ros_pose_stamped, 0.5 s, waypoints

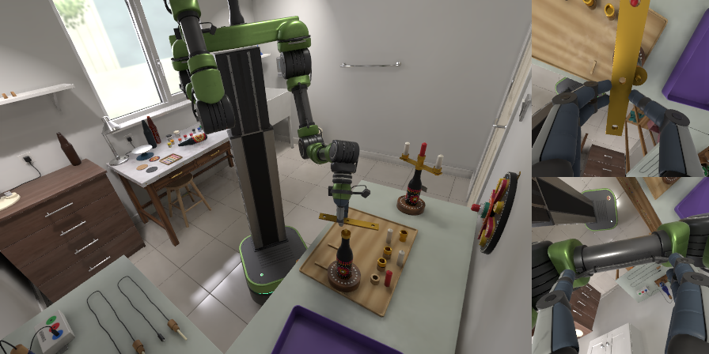R 275 -199 1548, 0 0 -100, 100 0 0, 126, tips 0 -75 146, 12 74 147, -12 74 147. L 639 138 1053, 0 3 -100, 81 -58 -2, 22, tips 0 19 144, 12 -19 146, -12 -20 146. Base. Camera 1209 -219 1662, -83 17 -53, 28 95 -13
right_pose: {position: {x: 0.2749, y: -0.1987, z: 1.5481}, orientation: {x: -0.707, y: -0.707, z: 0.001, w: 0.001}}
right_gripper: {position: 0.1261}
right_thumb: {thumb_x: 0.0000, thumb_y: -0.0748, thumb_z: 0.1456}
right_index: {index_x: 0.0115, index_y: 0.0736, index_z: 0.1467}
right_middle: {middle_x: -0.0115, middle_y: 0.0736, middle_z: 0.1467}
left_pose: {position: {x: 0.6386, y: 0.1377, z: 1.0528}, orientation: {x: -0.889, y: -0.457, z: -0.006, w: 0.013}}
left_gripper: {position: 0.0220}
left_thumb: {thumb_x: 0.0000, thumb_y: 0.0193, thumb_z: 0.1439}
left_index: {index_x: 0.0115, index_y: -0.0192, index_z: 0.1463}
left_middle: {middle_x: -0.0115, middle_y: -0.0203, middle_z: 0.1460}
base: {forward: 0.0000, left: 0.0000, turn_left: 0.000}

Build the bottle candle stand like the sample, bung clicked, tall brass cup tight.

right_pose: {position: {x: 0.2754, y: -0.1994, z: 1.5479}, orientation: {x: -0.707, y: -0.707, z: 0.001, w: 0.002}}
left_pose: {position: {x: 0.6585, y: 0.1192, z: 1.0467}, orientation: {x: -0.889, y: -0.457, z: -0.017, w: 0.043}}
left_gripper: {position: 0.0073}
left_thumb: {thumb_x: 0.0000, thumb_y: -0.0009, thumb_z: 0.1357}
left_index: {index_x: 0.0115, index_y: -0.0012, index_z: 0.1390}
left_middle: {middle_x: -0.0115, middle_y: -0.0015, middle_z: 0.1392}
base: {forward: 0.0000, left: 0.0001, turn_left: 0.000}
